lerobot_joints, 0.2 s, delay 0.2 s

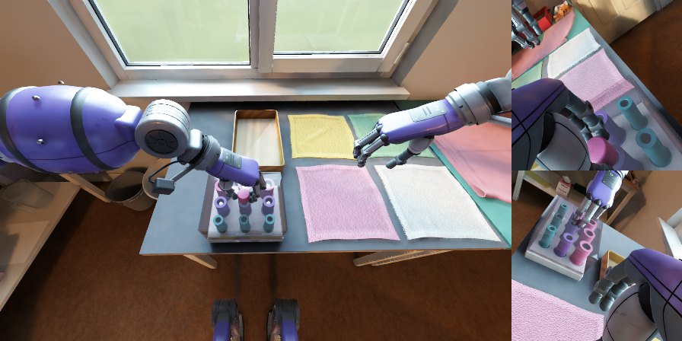R joints 100 83 -65 116 116 -69 -51, 411 -266 198, 0 0 -100, 20 98 0, 46, tips 15 17 125, 23 77 126, 6 77 125, -10 40 66. L joints 115 50 -97 128 88 -46 -13, 367 28 124, -2 -2 -100, -3 100 -2, 26, tips 15 -24 125, 25 -64 126, 6 -66 126, -11 -43 56. Torso joints 345. Base. Head 0 55. Camera 182 0 493, 57 0 -82, 0 -100 0
{"right_j1.pos": 100.3, "right_j2.pos": 82.9, "right_j3.pos": -65.3, "right_j4.pos": 115.7, "right_j5.pos": 116.4, "right_j6.pos": -68.6, "right_j7.pos": -50.7, "right_grip.pos": 47, "right_thumb_x.pos": 14.8, "right_thumb_y.pos": 16.5, "right_thumb_z.pos": 124.7, "right_index_x.pos": 23.3, "right_index_y.pos": 77.2, "right_index_z.pos": 125.9, "right_middle_x.pos": 6.5, "right_middle_y.pos": 77.0, "right_middle_z.pos": 125.2, "right_ring_x.pos": -9.8, "right_ring_y.pos": 40.2, "right_ring_z.pos": 65.6, "left_j1.pos": 114.9, "left_j2.pos": 49.8, "left_j3.pos": -97.0, "left_j4.pos": 128.1, "left_j5.pos": 87.7, "left_j6.pos": -45.6, "left_j7.pos": -13.0, "left_grip.pos": 27, "left_thumb_x.pos": 14.7, "left_thumb_y.pos": -24.4, "left_thumb_z.pos": 124.8, "left_index_x.pos": 24.9, "left_index_y.pos": -64.4, "left_index_z.pos": 126.2, "left_middle_x.pos": 6.5, "left_middle_y.pos": -65.5, "left_middle_z.pos": 125.6, "left_ring_x.pos": -10.8, "left_ring_y.pos": -42.9, "left_ring_z.pos": 55.8, "t1.pos": 344.9, "forward.pos": 0.0, "left.pos": 0.0, "turn_left.pos": 0.0, "pan.pos": -0.1, "tilt.pos": 55.0}

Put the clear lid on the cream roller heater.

{"right_j1.pos": 100.3, "right_j2.pos": 82.9, "right_j3.pos": -65.3, "right_j4.pos": 115.7, "right_j5.pos": 116.4, "right_j6.pos": -68.6, "right_j7.pos": -50.7, "right_grip.pos": 47, "right_thumb_x.pos": 14.8, "right_thumb_y.pos": 16.4, "right_thumb_z.pos": 124.7, "right_index_x.pos": 23.3, "right_index_y.pos": 77.2, "right_index_z.pos": 125.8, "right_middle_x.pos": 6.4, "right_middle_y.pos": 76.3, "right_middle_z.pos": 125.1, "right_ring_x.pos": -9.9, "right_ring_y.pos": 40.6, "right_ring_z.pos": 65.1, "left_j1.pos": 115.0, "left_j2.pos": 49.9, "left_j3.pos": -96.8, "left_j4.pos": 128.2, "left_j5.pos": 87.9, "left_j6.pos": -45.6, "left_j7.pos": -13.1, "left_grip.pos": 51, "left_thumb_x.pos": 14.6, "left_thumb_y.pos": -12.6, "left_thumb_z.pos": 123.8, "left_index_x.pos": 24.0, "left_index_y.pos": -79.6, "left_index_z.pos": 125.2, "left_middle_x.pos": 6.5, "left_middle_y.pos": -79.5, "left_middle_z.pos": 124.6, "left_ring_x.pos": -9.8, "left_ring_y.pos": -40.9, "left_ring_z.pos": 61.8, "t1.pos": 344.9, "forward.pos": -0.1, "left.pos": 0.1, "turn_left.pos": 0.0, "pan.pos": -0.3, "tilt.pos": 55.0}
